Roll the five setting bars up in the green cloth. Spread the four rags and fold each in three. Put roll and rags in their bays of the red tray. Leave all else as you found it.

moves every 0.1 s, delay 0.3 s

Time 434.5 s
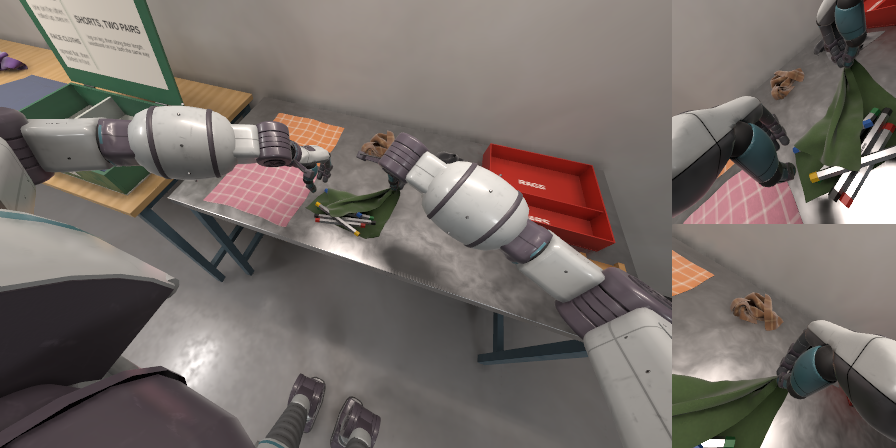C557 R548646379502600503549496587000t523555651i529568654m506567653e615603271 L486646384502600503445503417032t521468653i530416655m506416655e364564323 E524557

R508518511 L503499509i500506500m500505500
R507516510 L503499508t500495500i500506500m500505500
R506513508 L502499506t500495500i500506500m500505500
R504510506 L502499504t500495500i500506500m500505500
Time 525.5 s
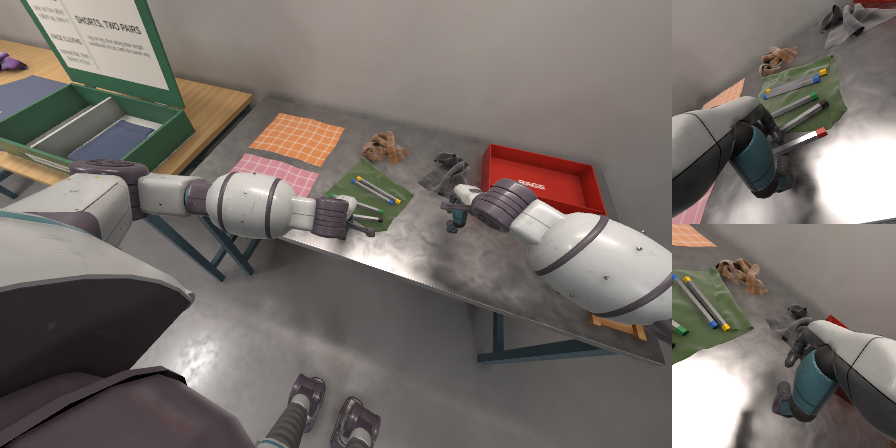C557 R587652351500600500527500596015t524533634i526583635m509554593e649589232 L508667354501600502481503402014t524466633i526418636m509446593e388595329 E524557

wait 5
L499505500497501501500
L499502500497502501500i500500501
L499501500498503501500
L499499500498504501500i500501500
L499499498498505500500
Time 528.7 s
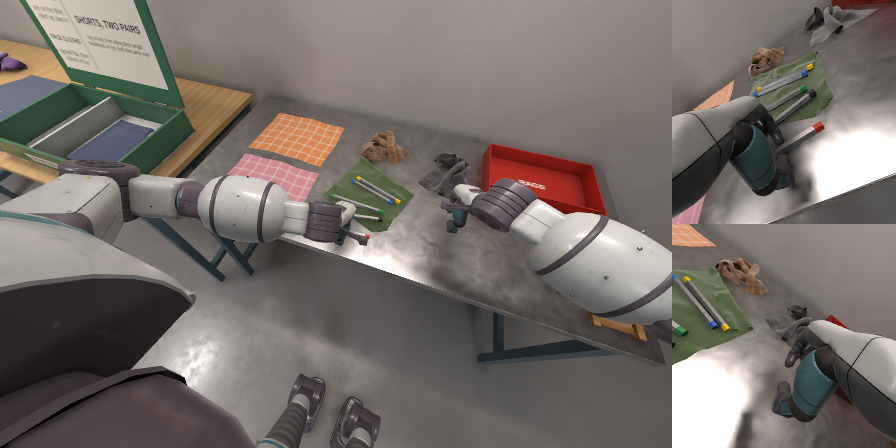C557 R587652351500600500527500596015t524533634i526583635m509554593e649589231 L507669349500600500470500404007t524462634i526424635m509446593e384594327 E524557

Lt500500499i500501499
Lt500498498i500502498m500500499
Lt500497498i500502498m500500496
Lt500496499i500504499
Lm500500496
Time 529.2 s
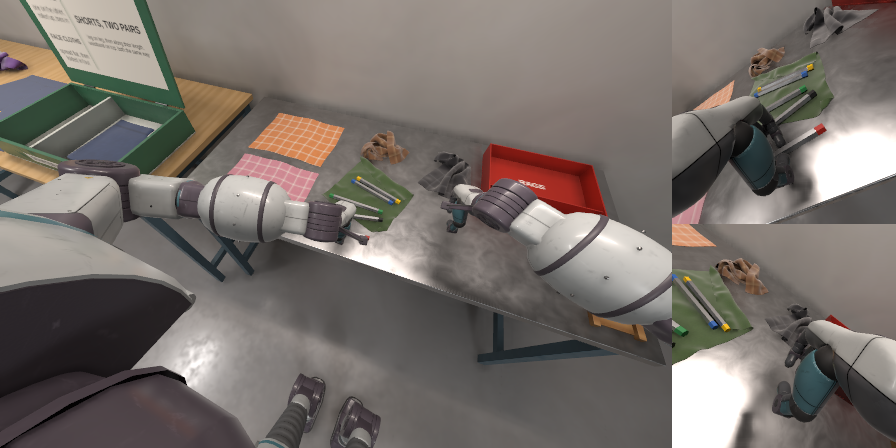C557 R587652351500600500527500596015t524533634i526583635m509554593e649589231 L507669349500600500471500404003t524460634i527428636m509446593e384594327 E524557

Lm500500496
Li501503499m500500496
hold
L500498500
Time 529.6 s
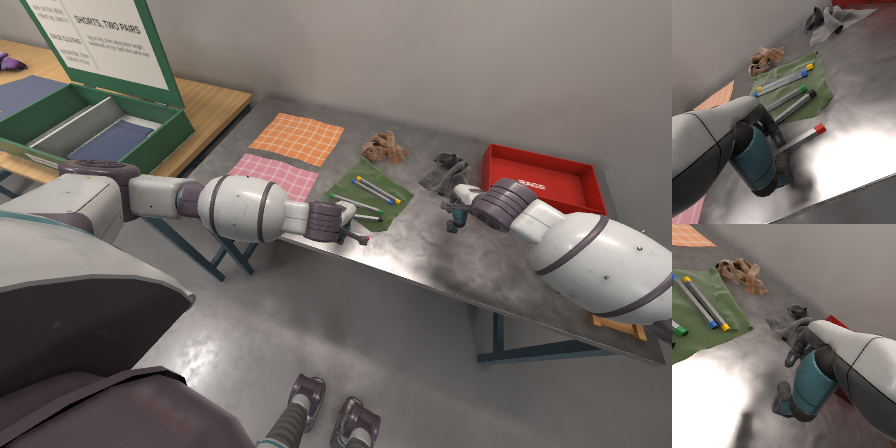C557 R587652351500600500527500596015t524533634i526583635m509554593e649589231 L507669349500600500470500404003t524460633i527428635m509445589e384594327 E524557

L500495500
L500492501
L500491501t501496499i500504499m500500499
L500489500m500500498e500493504
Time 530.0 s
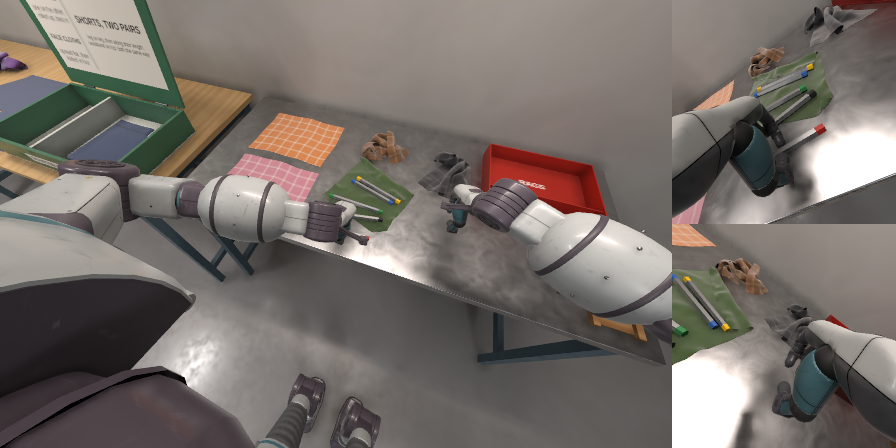C557 R587652351500600500527500596015t524533634i526583635m509554593e649589231 L507668349500600500471500404003t524460633i527428635m509445585e384594327 E524557

L500488500t501495498i500505498m500500497
L500488500t501494497i501506497m500499497
L500490500t501493497m500499497
L501492501m500499497
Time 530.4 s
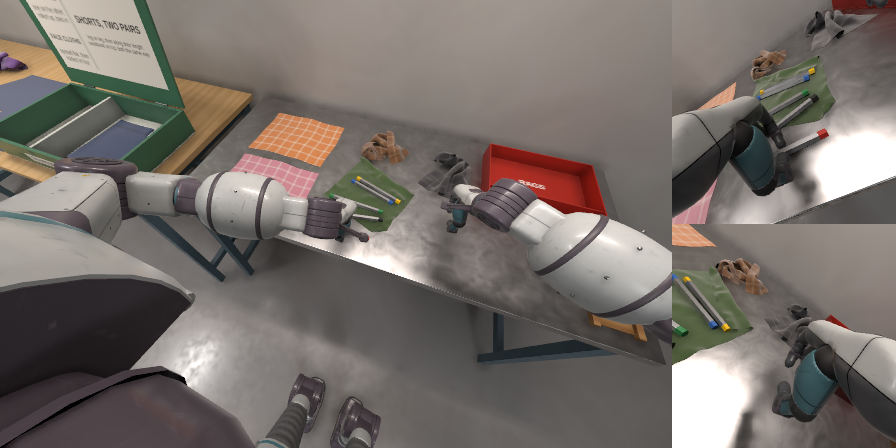C557 R587652351500600500527500596015t524533634i526583635m509554593e649589231 L507665349500600500471500404001t524459633i527430636m509445584e384592328 E524557

L501495502
L502497504500501500500
L504499507500502500500
L508499512500504500500
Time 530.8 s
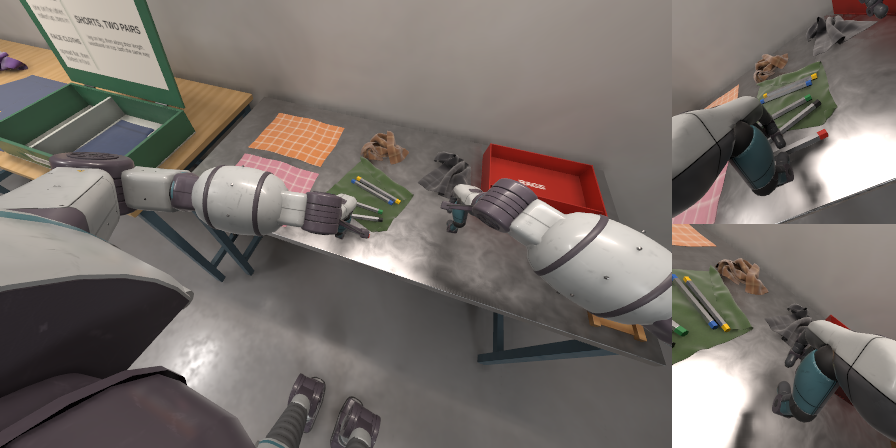C557 R587652351500600500527500596015t524533634i526583635m509554593e649589231 L507661349500600500471500404001t524458633i527430636m509444580e383590328 E524557

L511500518500505500500
L513500523500506500500
L515500527500507500500e509494510
L517499530500508499500e510492511
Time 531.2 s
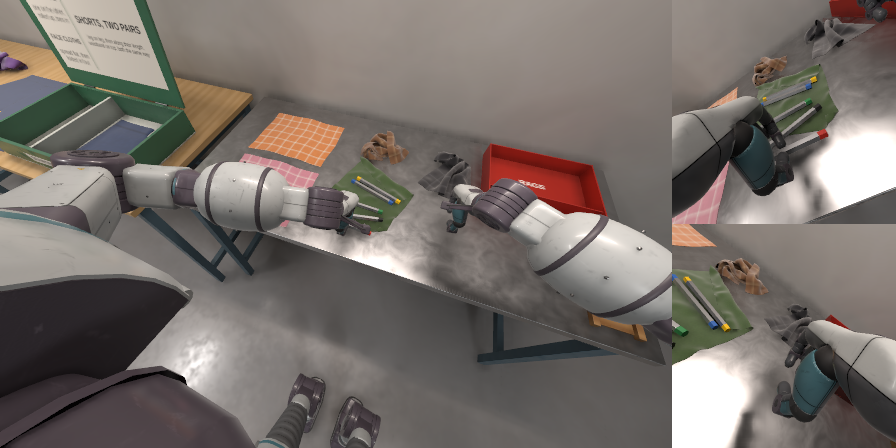C557 R587652351500600500527500596015t524533634i526583635m509554593e649589231 L509660352500600500467500405001t524458633i527430636m509444579e385590330 E524557

L518499531500509499500e511493511
L519499532500509499500e513495510
L519499532500509500500e514496511
L518499532500509499500e514495510
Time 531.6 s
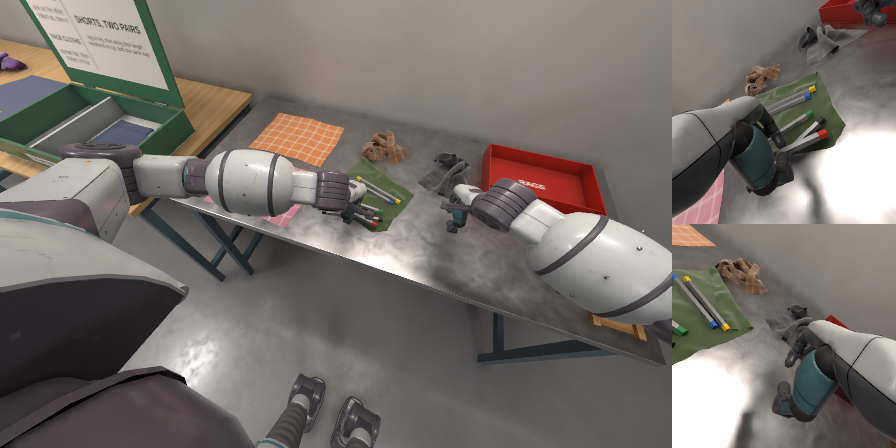C557 R587652351500600500527500596015t524533634i526583635m509554593e649589231 L515660363499600500458500409001t524458633i527430636m509444579e389588333 E524557

L517500529501509499500e513496510
L515499527501508499500e512496508
L513501522500507499500e512497507
L510499518500505499500
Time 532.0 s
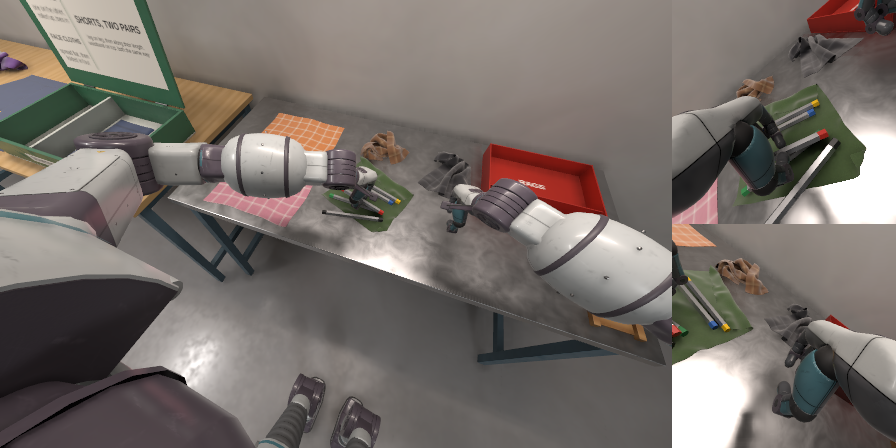C557 R587652351500600500527500596015t524533634i526583635m509554593e649589231 L522660376499600499446499416001t524458633i527430636m509444579e395586338 E524557

L507500512500503500500
L504500506
hold
L500499500501500499500
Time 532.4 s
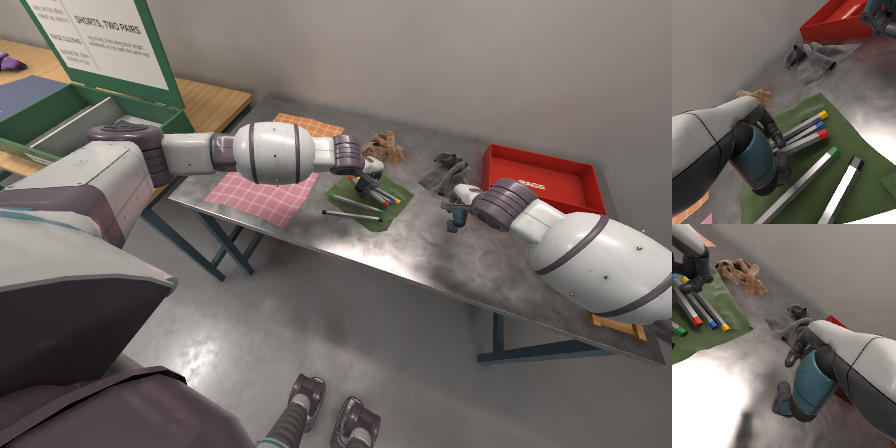C557 R587652351500600500527500596015t524533634i526583635m509554593e649589231 L528659386500600500439500421001t524458633i527430636m509444579e400584342 E524557

hold
L499500500
hold
L500502500
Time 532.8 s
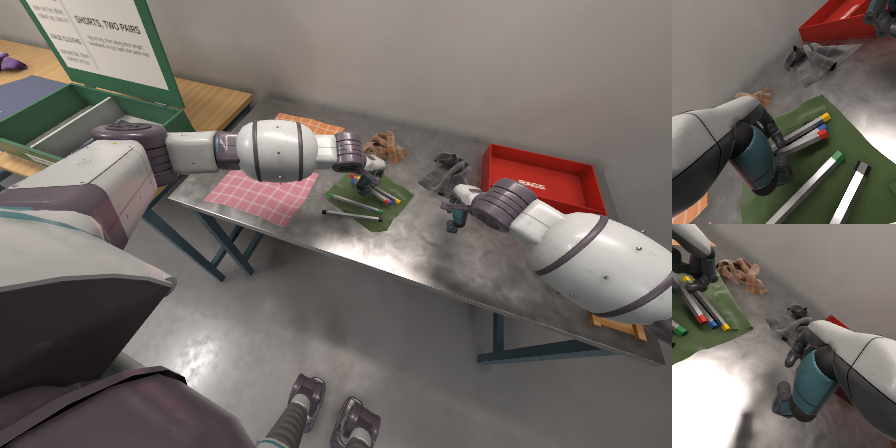C557 R587652351500600500527500596015t524533634i526583635m509554593e649589231 L529660388500600500437500422001t524458633i527430636m509444579e401584342 E524557

L500504500
L500506500
L500507500
L500508500
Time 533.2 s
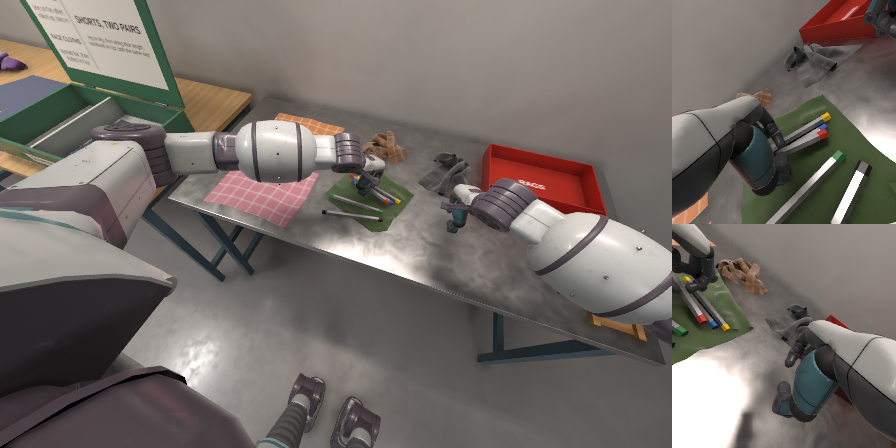C557 R587652351500600500527500596015t524533634i526583635m509554593e649589231 L529660388500600500437501422001t524458633i527430636m509444579e401584342 E524557

L500508500
L500506500
L500504500
Lt500494498i501507497m500500499
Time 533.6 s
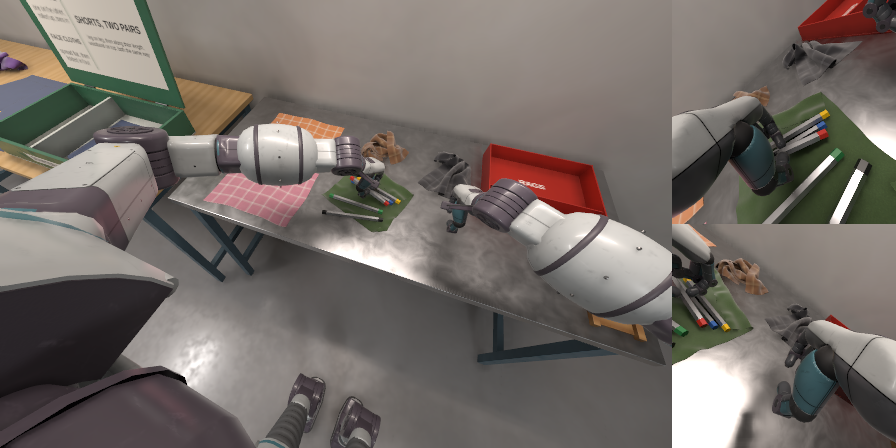C557 R587652351500600500527500596015t524533634i526583635m509554593e649589231 L529663388500600500437500422001t524458633i527430636m509444579e401586341 E524557

L500501500
hold
hold
Lt501495498i501505497
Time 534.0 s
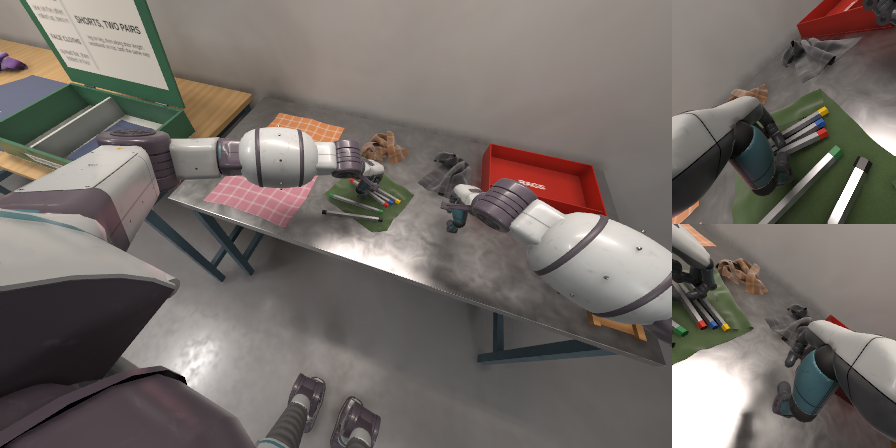C557 R587652351500600500527500596015t524533634i526583635m509554593e649589231 L529665388500600500437500422001t524458633i527430636m509444579e402587341 E524557

Lt500498499i500502499
Lt500501500i500499500
hold
Lt500501500i500499500
Lt500502500i500498500
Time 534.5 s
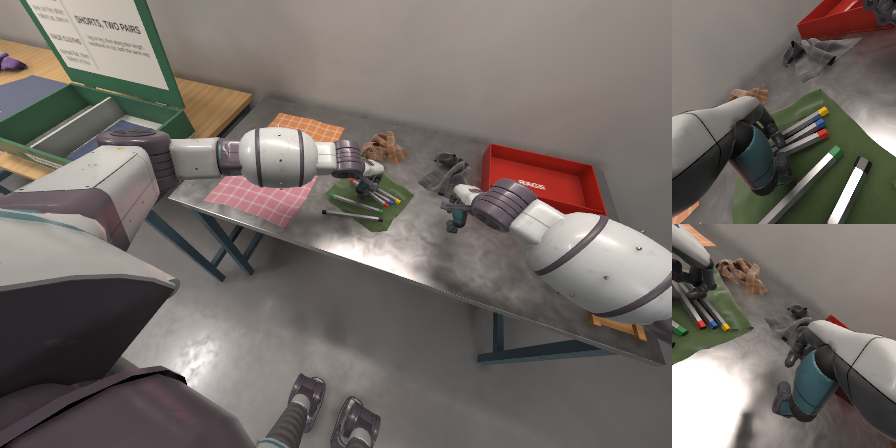C557 R587652351500600500527500596015t524533634i526583635m509554593e649589231 L529665388500600500437501422001t524458634i527430636m509444578e402587341 E524557

Lt500504500i499496500
Lt500507500i499490500m500501504
Lt500505500i498489500m500502508
Lt500501499i499490499m500502509
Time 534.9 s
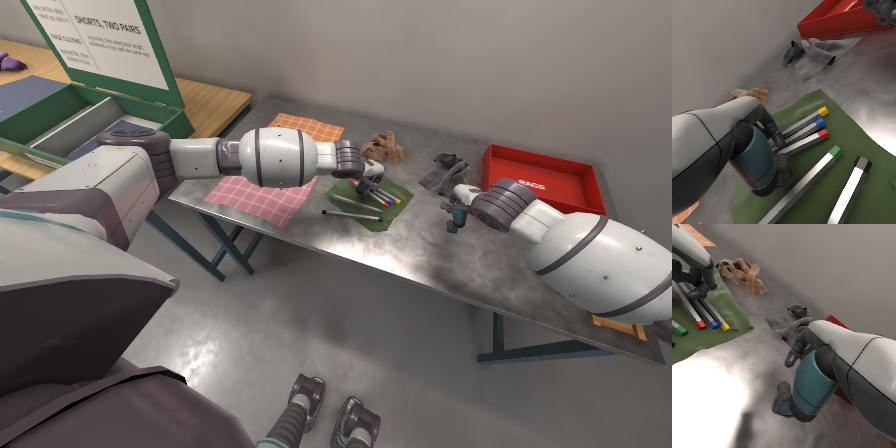C557 R587652351500600500527500596015t524533634i526583635m509554593e649589231 L529665388500600500437501422004t524460634i527429636m509444578e402587341 E524557

Lm500501509
Lt500498500m500499507
Li500502500
Li500504500
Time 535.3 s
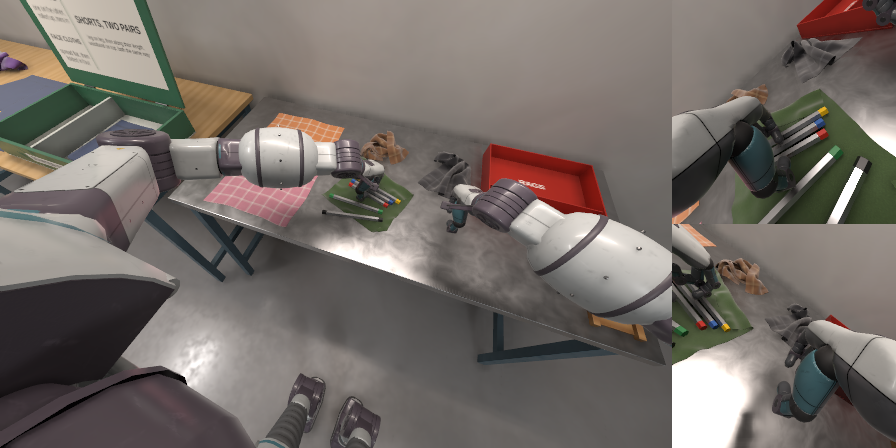C557 R587652351500600500527500596015t524533634i526583635m509554593e649589231 L529665388500600500437501422013t524465633i526417635m509446587e402587341 E524557

Li500504501m500500501
hold
L500497500t500502500i500499501
L500491500i500498500
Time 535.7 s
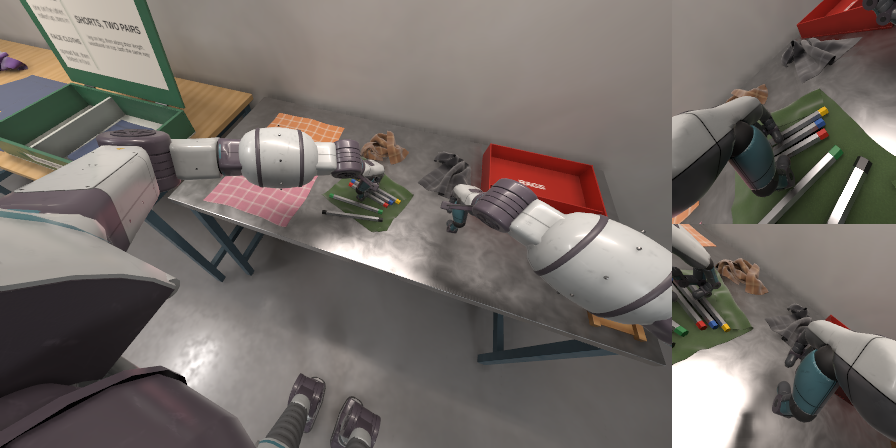C557 R587652351500600500527500596015t524533634i526583635m509554593e649589231 L529665388500600500437500422012t524464634i526419635m509445592e402587341 E524557

L500487500
L500486500
L499490498
L497495495500497500500e497496501
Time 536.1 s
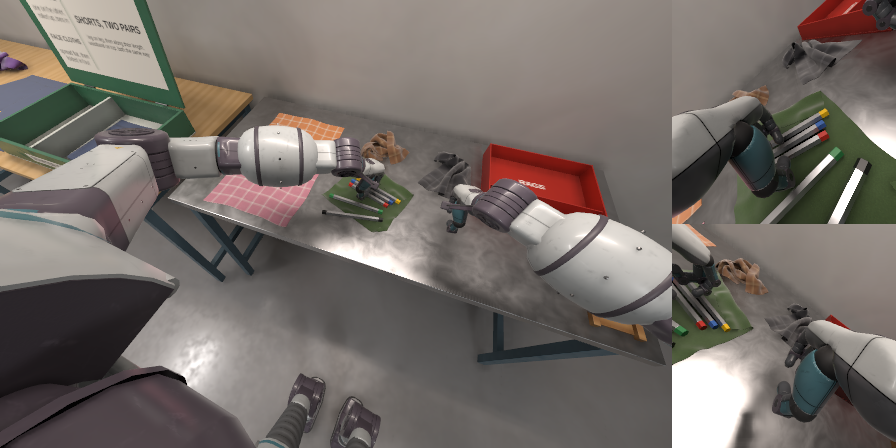C557 R587652351500600500527500596015t524533634i526583635m509554593e649589231 L529663388500600500437501422012t524465634i526419636m509446593e401586341 E524557

L493500489499493500500
L489501483499490500500
L486501478500487501500
L484502474500485501500
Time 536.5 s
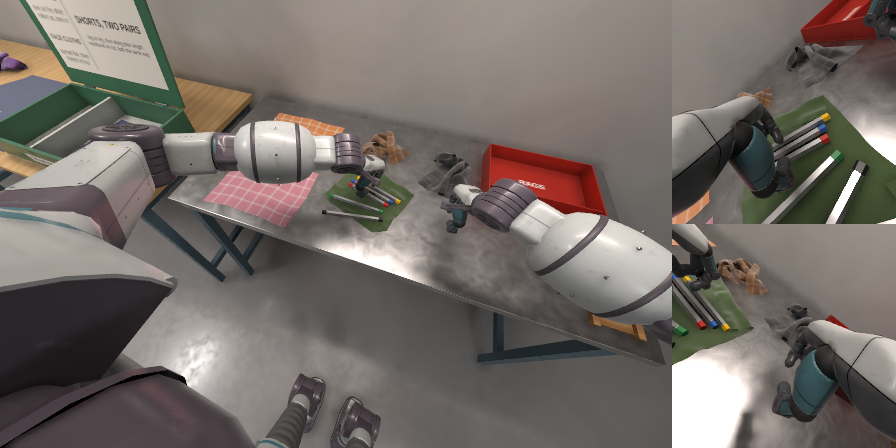C557 R587652351500600500527500596015t524533634i526583635m509554593e649589231 L528659387500600500440501420014t524465634i526418635m509446593e400584342 E524557

L483502472500484501500
L483502472500483500500e493509491
L484503473500484501500e496508493
L485503475500485501500e498509494
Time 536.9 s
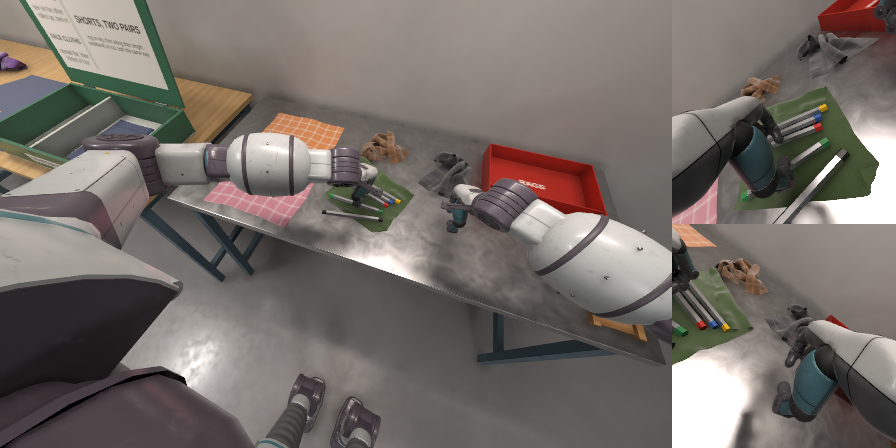C557 R587651351500600500527500596015t524533634i526583635m509554593e649589231 L523659378500600500453500411014t524465634i526418635m509446593e396587338 E524557

L488504480500488501500
L492504485500492501500
L495504491500495501500
L498507496
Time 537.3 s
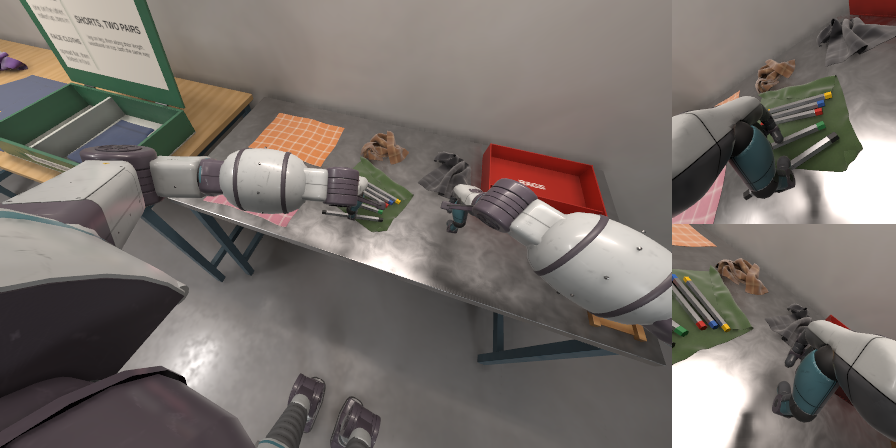C557 R587652351500600500527500596015t524533634i526583635m509554593e649589231 L516660366501600500477500403014t524465634i526418635m509446593e394591335 E524557

L499510499
L500511499
L500510499
L500509499
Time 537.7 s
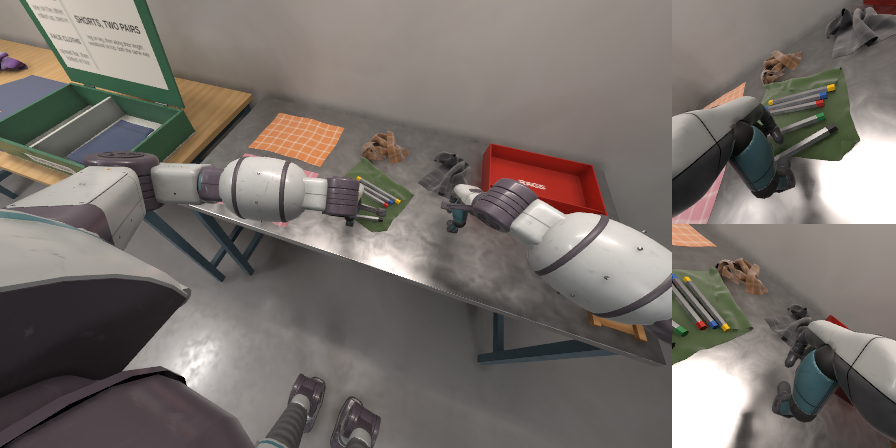C557 R587651351500600500527500596015t524533634i526583635m509554593e649589231 L514663363500600500484500401014t524465634i526418635m509446593e393594333 E524557

L500506498
L499503495
L499501492
L498501489
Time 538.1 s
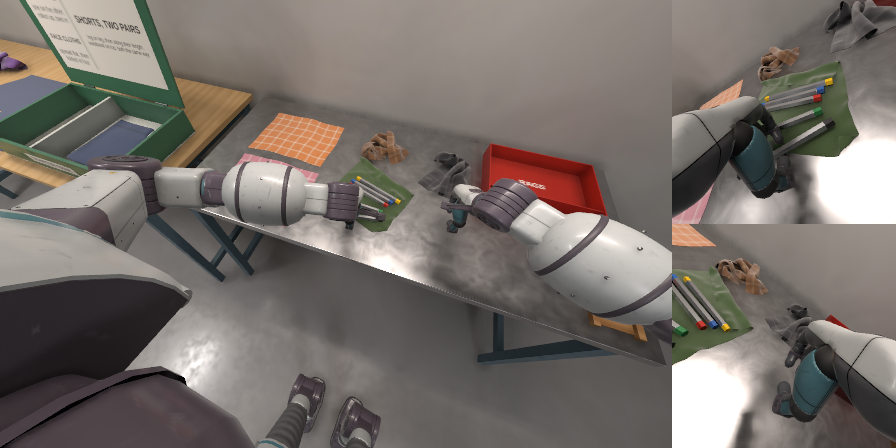C557 R587651351500600500527500596015t524533634i526583635m509554593e649589231 L514666363500600500483500401014t524465634i526418635m509446593e394595332 E524557

L497501487e498499499
L497501488
L498501491
L499505492
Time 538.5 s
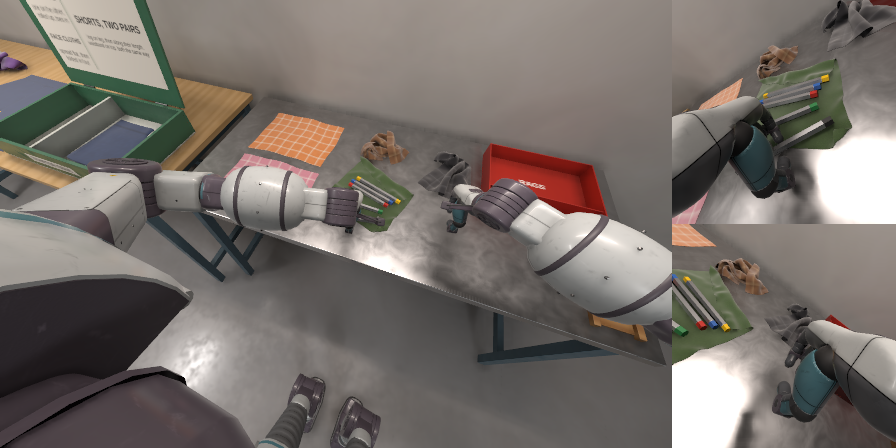C557 R587651351500600500527500596015t524533634i526583635m509554593e649589231 L513667359500600500483500401014t524465634i526418635m509446593e393596331 E524557

L500504495
hold
hold
L500501500
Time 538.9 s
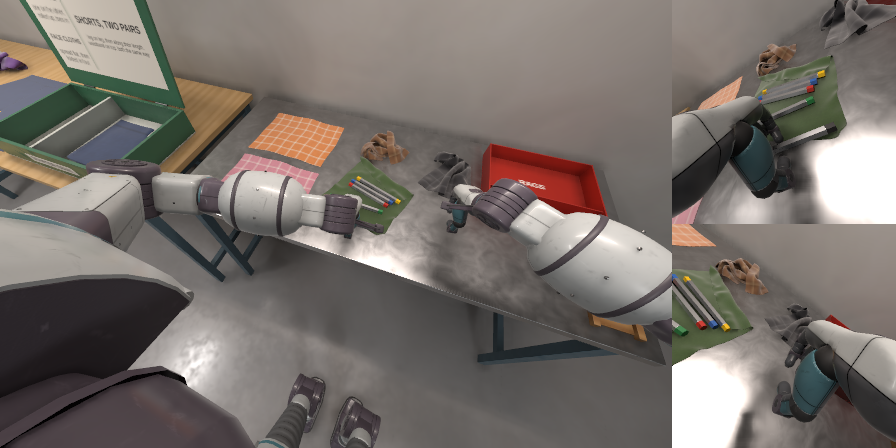C557 R587652351500600500527500596015t524533634i526583635m509554593e649589231 L512668355500600500483500401014t524465634i526418635m509446593e393597331 E524557

hold
L500501500500503500500
L499501501500508500500
L499501502500511500500
L498501502499512500500
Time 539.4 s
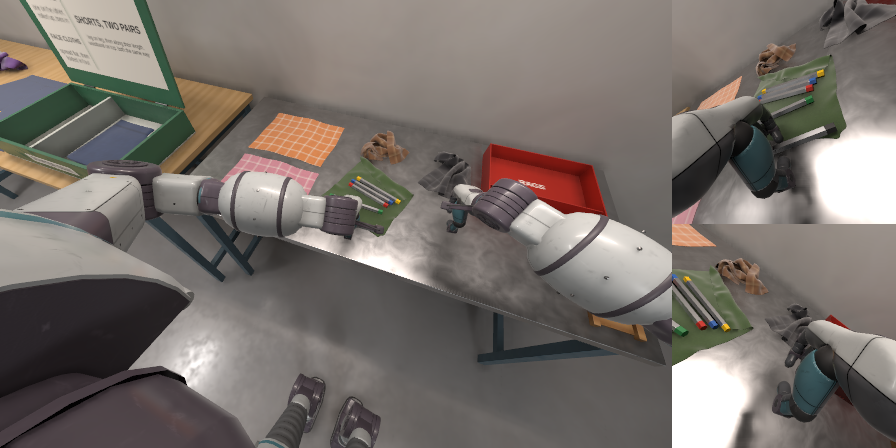C557 R587652351500600500527500596015t524533634i526583635m509554593e649589231 L512668355500600500483500401014t524465634i526418635m509446593e393597330 E524557

L499501502499509500500
Li499500501
hold
L499501500500500500500
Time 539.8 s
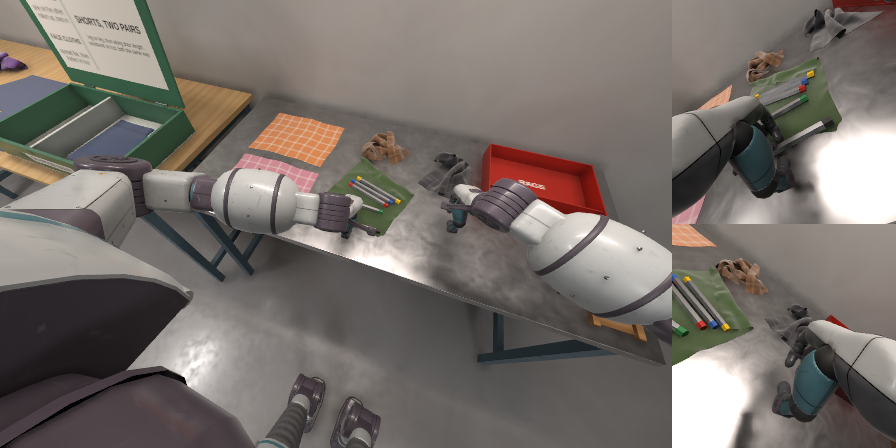C557 R587652351500600500527500596015t524533634i526583635m509554593e649589231 L512669355500600500468500405013t524465634i526418635m509446593e389594330 E524557

Lt500496500i500503501
Lt500495500i500505501
hold
Li500499500
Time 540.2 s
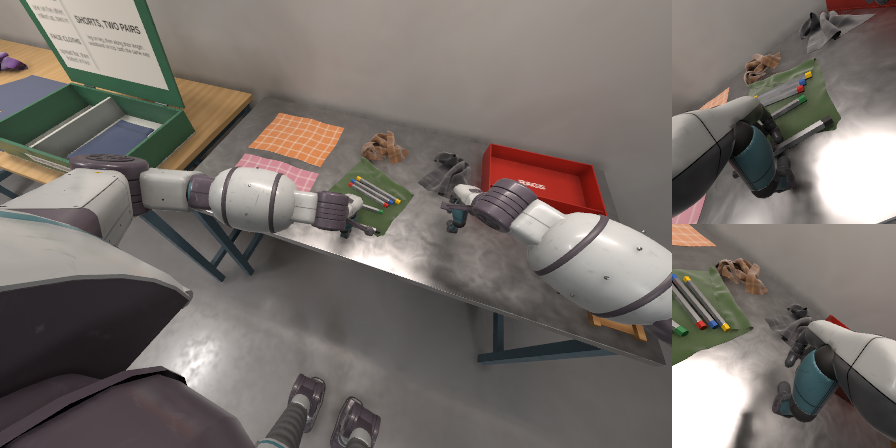C557 R587652351500600500527500596015t524533634i526583635m509554593e649589231 L512668356500600500467500406013t524466634i526419635m509446593e388593330 E524557

Lt500499500
Lt500499500
Lt500497500
L500501501500500500500t500496500
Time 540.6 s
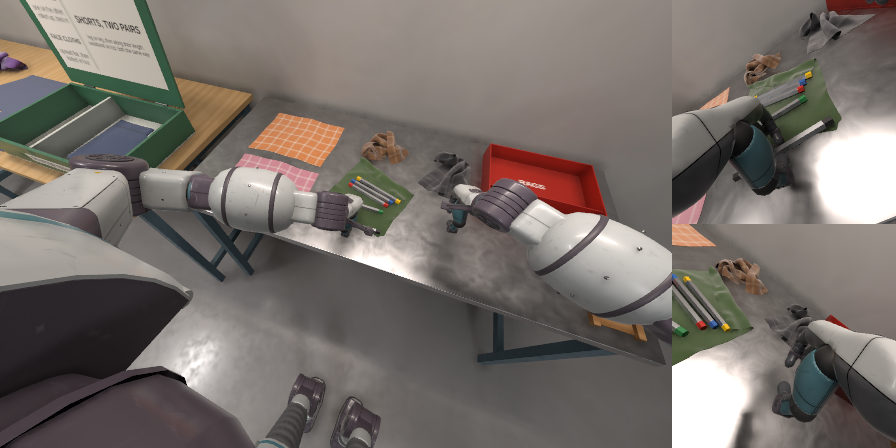C557 R587652351500600500527500596015t524533634i526583635m509554593e649589231 L512668356500600500466500406007t524461634i526422635m509446593e388593330 E524557

Lt500496500
Lt500497500
Lt500497500
hold
Lt500502499i500500501
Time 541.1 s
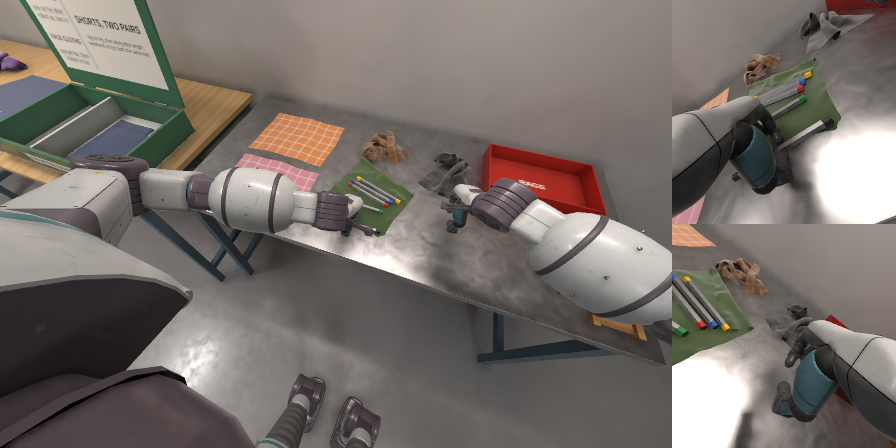C557 R587652351500600500527500596015t524533634i526583635m509554593e649589231 L512669356500600500466500406004t524457634i526421635m509446593e388593330 E524557

Lt500499498i500503499m500500499
Lt501497498i501505499m500501496
Lt501495497i501506498
Lm500500496
Lt500497499i500502499m500500496
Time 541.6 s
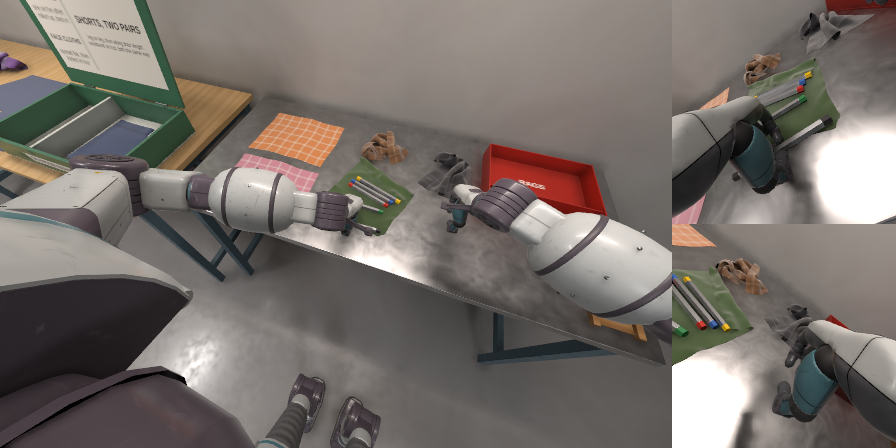C557 R587652351500600500527500596015t524533634i526583635m509554593e649589231 L512669356500600500466500406003t524456633i526421635m509446592e388593330 E524557

Lt500499500i500501500m500500496
Lm500500496
Lm500499498
hold
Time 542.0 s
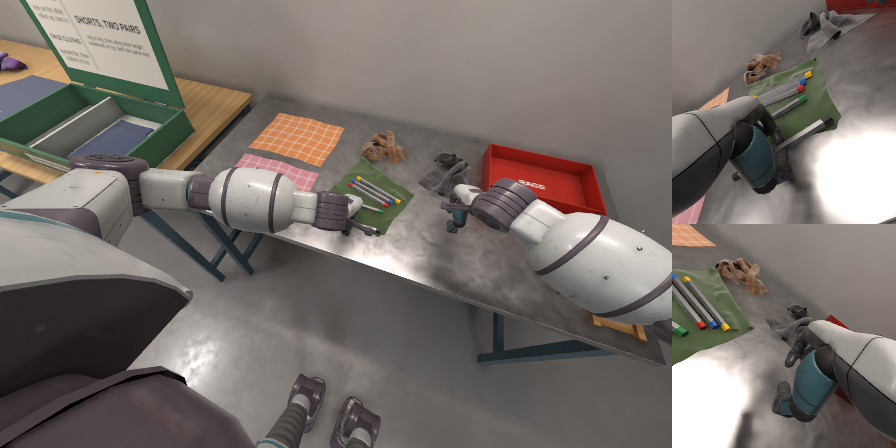C557 R587652351500600500527500596015t524533634i526583635m509554593e649589231 L512669356500600500466500406000t525455632i527423634m509446588e388593330 E524557

L500500500
L500497500
L500494500m500500501
L500491501i500502499
L500490501t500498499i500502499
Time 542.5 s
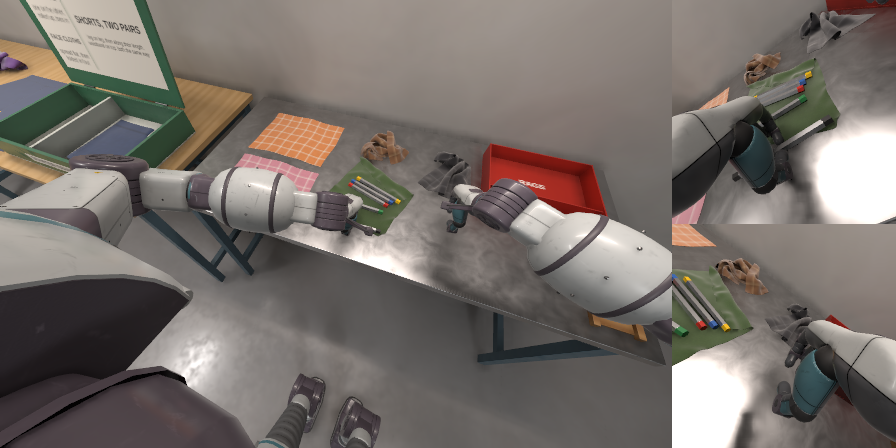C557 R587652351500600500527500596015t524533634i526583635m509554593e649589231 L512669356500600500466500406000t524455632i526423635m509445584e388593330 E524557

L500488500t500497499i500503499m500500499e499492504
L500487500m500500498
L501486501t501496499i501504499m500500497
L501488500t501495498m500499497
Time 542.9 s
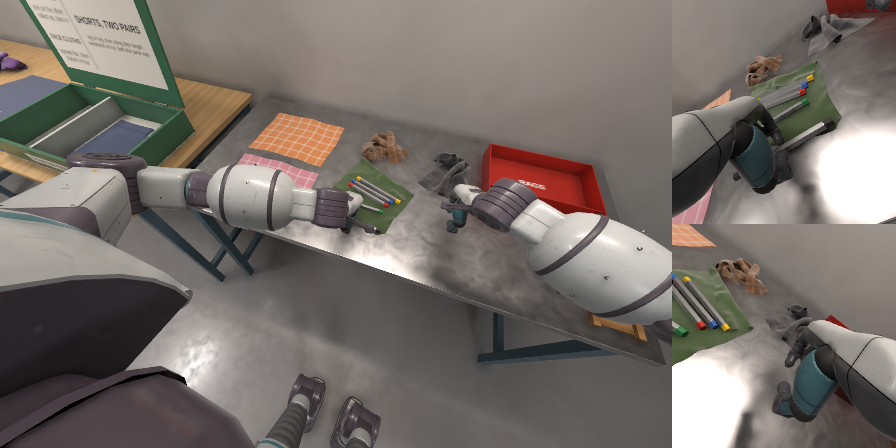C557 R587652351500600500527500596015t524533634i526583635m509554593e649589231 L512665356500600500467500406000t524455632i526423634m509445585e388592330 E524557

L501490501i501505498m500499497
L500492501m500499497
L500494501
L501496501t500495498
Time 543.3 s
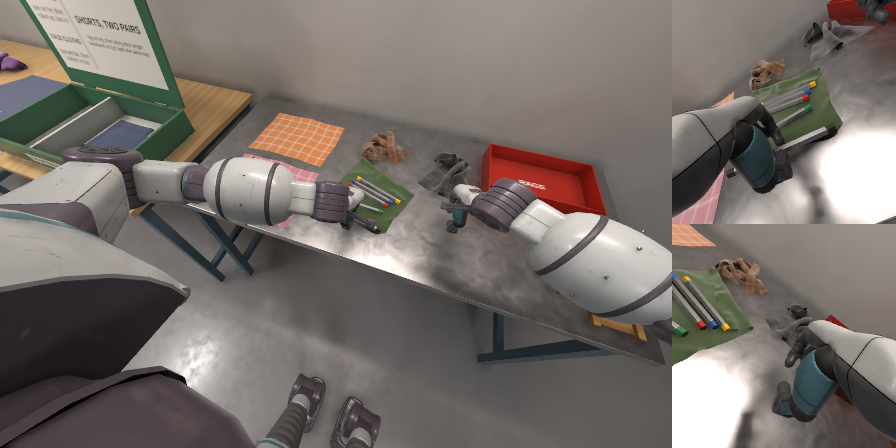C557 R587652351500600500527500596015t524533634i526583635m509554593e649589231 L512660356500600500466500406000t525454633i527424635m509445582e388589332 E524557

L503498504500501500500
L505499508500502500500
L507500512500503500500
L509500516500504500500
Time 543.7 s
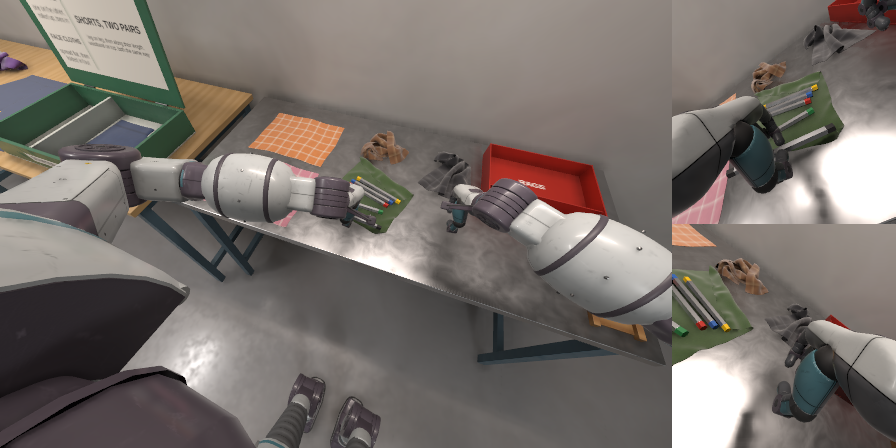C557 R587652351500600500527500596015t524533634i526583635m509554593e649589231 L512658356500600500466500406000t525454633i527424635m509444579e387589332 E524557

L511500519500505500500e507495507
L512500522500505500500e509494508
L514499525500506499500e510495508
L515500526500506499500e511497508
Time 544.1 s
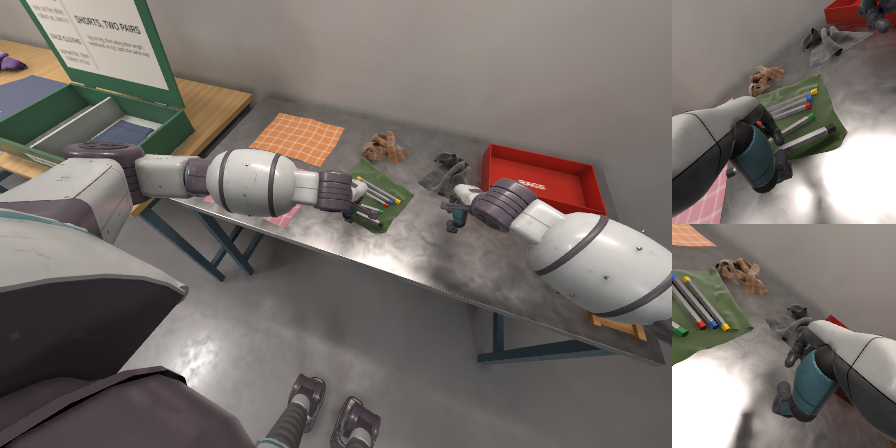C557 R587652351500600500527500596015t524533634i526583635m509554593e649589231 L514658360500600500463500407000t524454633i527424635m509444579e389588334 E524557

L516500527500507499500
L516500528500507500500
L516500528500507500500
L516499526500506499500
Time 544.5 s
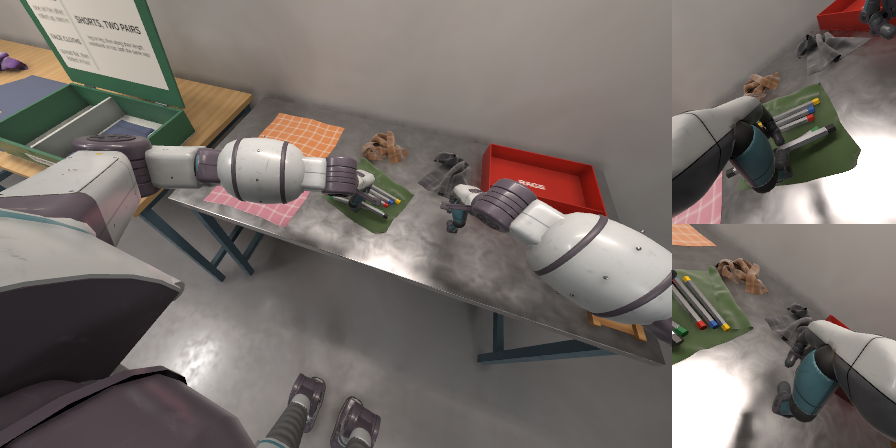C557 R587652351500600500527500596015t524533634i526583635m509554593e649589231 L520658370500600500456500410000t524454633i527424635m509444579e394586337 E524557

L514499525501506499500e512496508
L513499523501505499500e512495508
L511500520500505499500
L509500516500504500500
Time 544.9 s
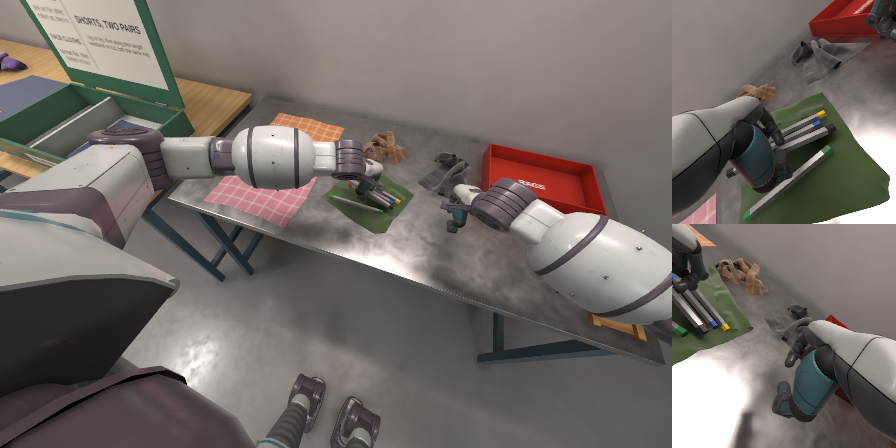C557 R587652351500600500527500596015t524533634i526583635m509554593e649589231 L527658382499600499446499416000t524454633i527424635m509444579e400586341 E524557

L507500512501503500500
L505500508
L502499504500501499500
L500499501
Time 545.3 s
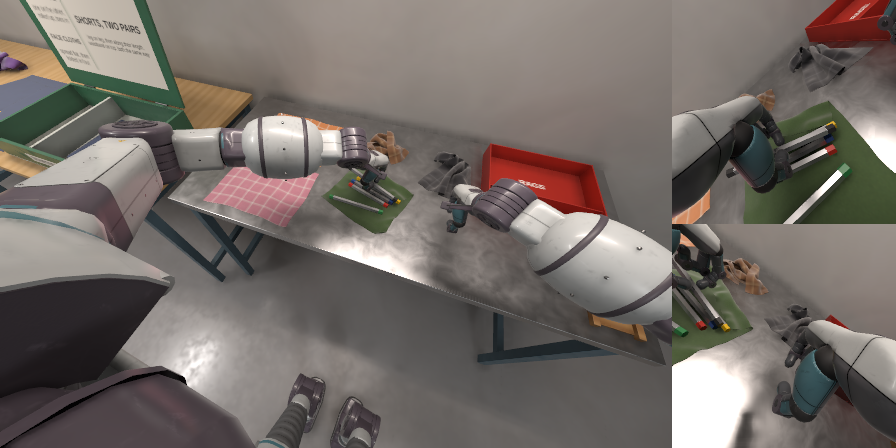C557 R587652351500600500527500596015t524533634i526583635m509554593e649589231 L532658391500600500440499420000t524454633i527424635m509444579e405584344 E524557

R500500500
hold
L500500499
L499501498
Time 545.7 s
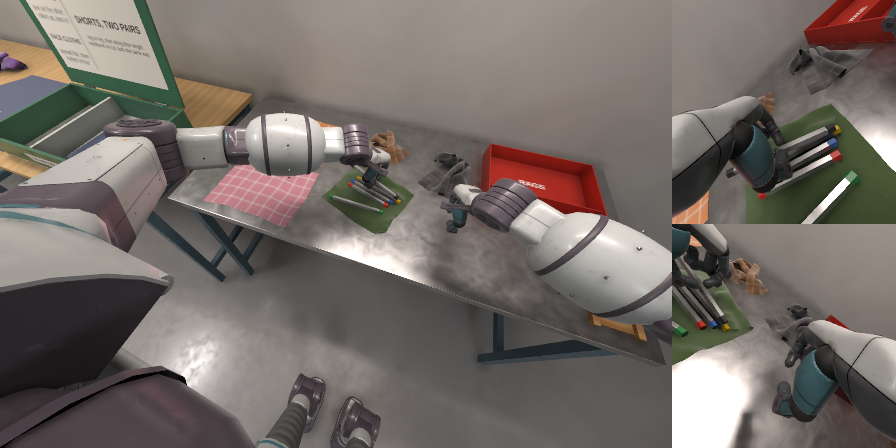C557 R587652351500600500527500596015t524533634i526583635m509554593e649589231 L533657393500600500439500421000t524454633i527424635m509444579e406584344 E524557

L498501498
L498502498
L498502498
L499504499
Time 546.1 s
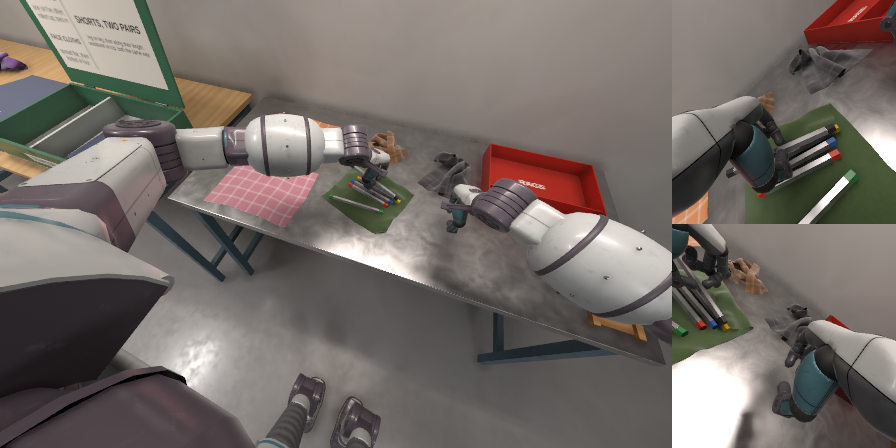C557 R587652351500600500527500596015t524533634i526583635m509554593e649589231 L533658393500600500439500421000t524454633i527424635m509444579e406584344 E524557

L500506500
L500508500
L500508500
L500508500
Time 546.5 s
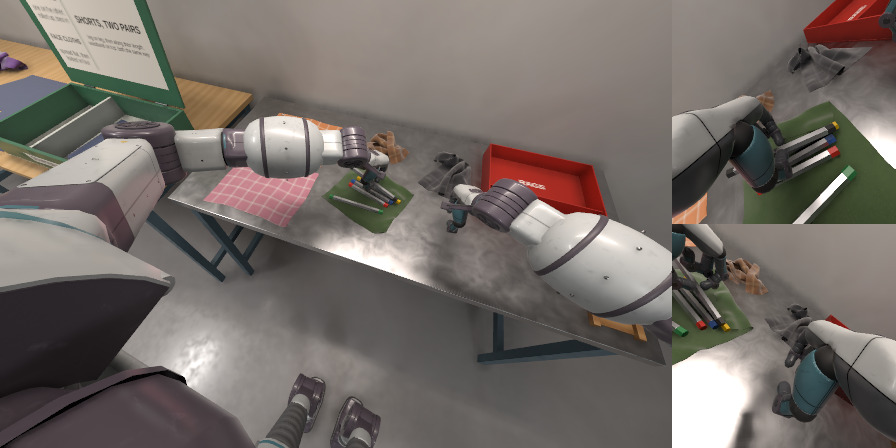C557 R587652351500600500527500596015t524533634i526583635m509554593e649589231 L532659392500600500439500421000t524454633i527424635m509444579e405584344 E524557

L500507499
L500506499
L500504500
hold
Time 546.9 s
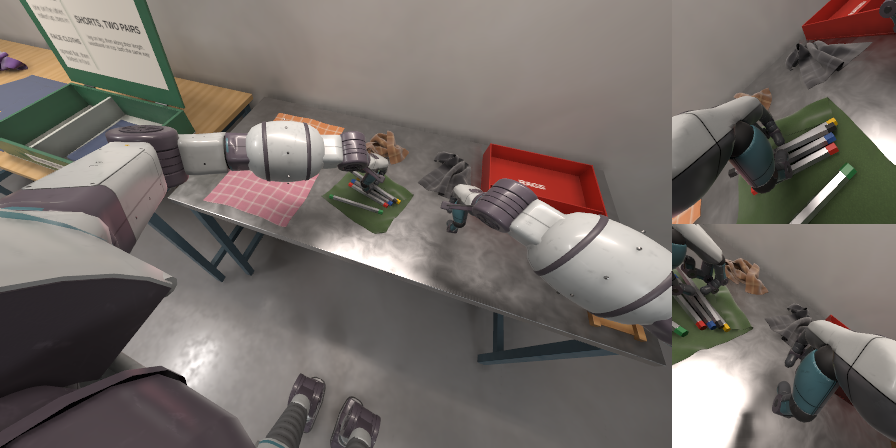C557 R587652351500600500527500596015t524533634i526583635m509554593e649589231 L532663392500600500439500421000t524453633i527424635m509444579e406586343 E524557

hold
L500500500
hold
Lt501495498i500504499
Lt500498499i500502499
Lt500501500i500499500
hold
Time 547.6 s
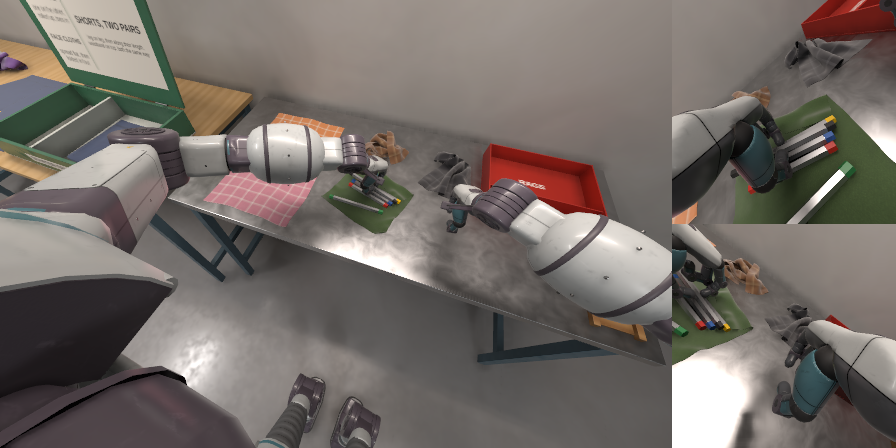C557 R587652351500600500527500596015t524533634i526583635m509554593e649589231 L532664392500600500439500421000t524453633i527424635m509444579e406587343 E524557

Lt500501500i500499500
Lt500502500i500499500
Lt500503500i500497500
Lt500509500i499494500m500501505
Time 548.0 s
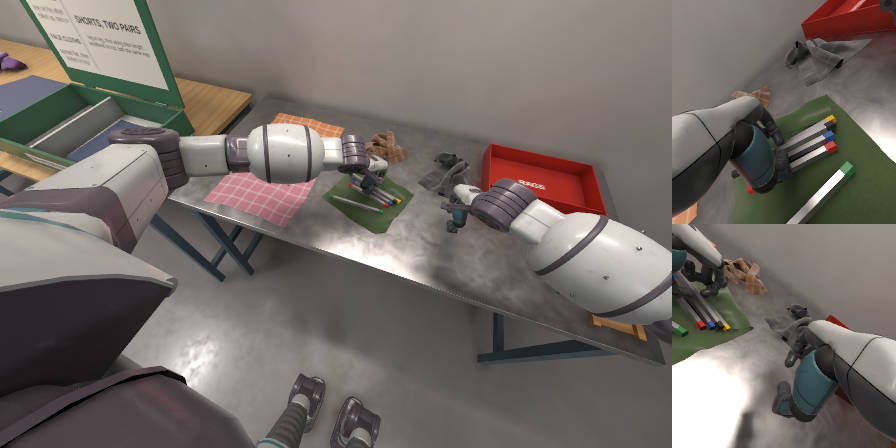C557 R587652351500600500527500596015t524533634i526583635m509554593e649589231 L532664392500600500439500421000t524454633i527423635m509444579e406587343 E524557

Li499496500m500500507
Lm500500507
Li500501500m500500507
Lm500501506
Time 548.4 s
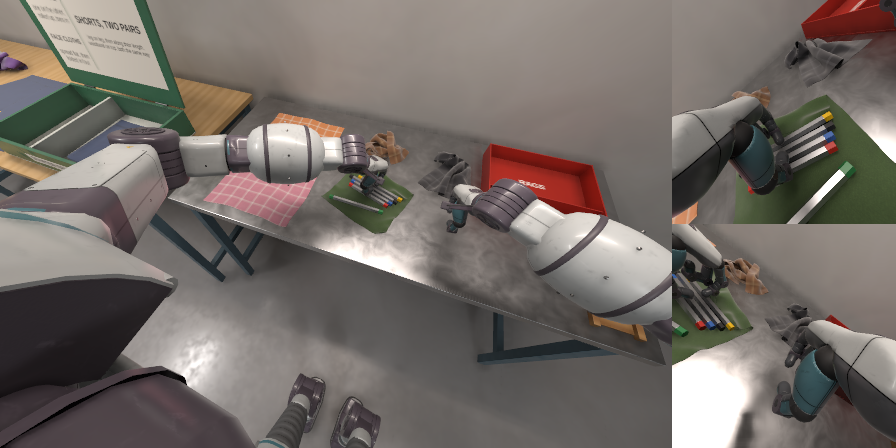C557 R587652351500600500527500596015t524533634i526583635m509554593e649589231 L532664392500600500439500421005t524458633i526420635m509444580e406587343 E524557

Lm500501506
hold
hold
L500494500t500502500i500499500
